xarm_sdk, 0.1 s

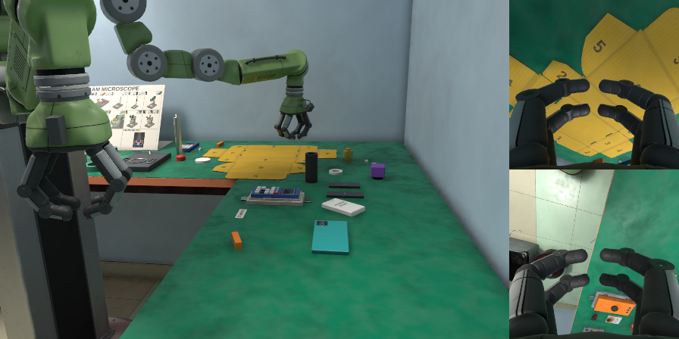R 449 -428 201, 0 0 -100, 90 44 0, 14, tips 18 -15 130, 18 15 130, -18 14 130, -18 -14 130. L 447 573 98, -6 5 -100, -57 -82 -1, 10, tips 18 13 130, 18 -13 131, -18 -12 131, -18 13 130. Base. Camera 842 -827 398, -35 90 -27, 94 35 -3
right.set_servo_cartesian([449.5, -428.0, 200.9, -180.0, -0.1, 116.2])
right.set_gripper_position(92)
right.move_thumb(18.3, -14.8, 130.4)
right.move_index(18.4, 14.8, 130.3)
right.move_middle(-18.4, 14.3, 130.2)
right.move_ring(-18.4, -14.3, 130.2)
left.set_servo_cartesian([446.8, 573.0, 98.0, -179.7, 4.7, -34.9])
left.set_gripper_position(68)
left.move_thumb(18.4, 12.7, 130.2)
left.move_index(18.4, -13.3, 130.7)
left.move_middle(-18.4, -12.4, 130.5)
left.move_ring(-18.4, 12.9, 130.4)
base.move(0.0, 0.0, 0.0)

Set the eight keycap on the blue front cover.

right.set_servo_cartesian([449.0, -428.3, 201.0, -180.0, -0.2, 116.2])
right.set_gripper_position(95)
right.move_thumb(18.3, -15.5, 130.3)
right.move_index(18.4, 14.9, 130.2)
right.move_middle(-18.4, 14.4, 130.1)
right.move_ring(-18.4, -14.4, 130.1)
left.set_servo_cartesian([446.3, 572.7, 98.2, -179.7, 4.7, -34.9])
left.move_thumb(18.4, 12.6, 130.1)
left.move_index(18.4, -13.4, 130.7)
left.move_middle(-18.4, -12.5, 130.2)
left.move_ring(-18.4, 13.1, 130.6)
base.move(2.2, 1.0, 0.0)
